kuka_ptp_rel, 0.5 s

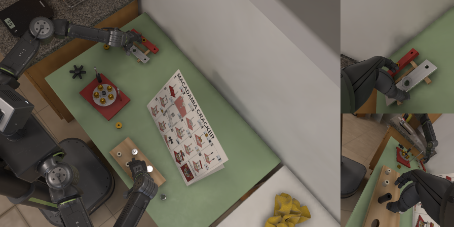R joints 95 113 -98 132 117 -66 -56, 288 -339 110, 0 1 -100, 36 93 1, 48, tips 13 9 105, 20 70 105, 5 69 105, -8 34 56, -18 33 50. L joints 95 25 -113 70 66 -51 66, 683 141 56, 0 0 -100, -99 -10 0, 64, tips 13 -1 105, 19 -77 106, 5 -78 105, -9 -34 55, -18 -33 50. Torso joints 646. Base. Camera 186 -569 1550, 25 21 -94, 74 -67 4

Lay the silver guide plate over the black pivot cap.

R: PTP_REL {A1 -1.59, A2 -0.31, A3 -3.20, A4 -0.40, A5 -1.73, A6 3.43, A7 -2.08}
R: GRIP(33.3)
R: SET_thumb({thumb_x 0.0, thumb_y 7.1, thumb_z 0.0})
R: SET_index({index_x 0.3, index_y -8.4, index_z 0.2})
R: SET_middle({middle_x 0.0, middle_y -8.6, middle_z 0.0})
L: GRIP(63.7)
